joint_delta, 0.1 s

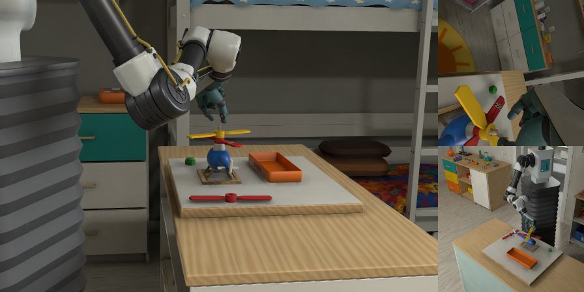R joints 5 29 111 47 -72 -61, 468 -311 184, 41 -20 -89, 45 89 0, 18, tips 15 24 124, 16 69 125, 6 43 74, -10 40 66, -22 39 59. Torso joints 453. Base. Camera -952 -856 419, 92 35 -20, 36 -93 2

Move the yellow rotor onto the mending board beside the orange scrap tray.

R478530505532528478509t499494501i499506501m500500501r500500500l501500500 B500500500
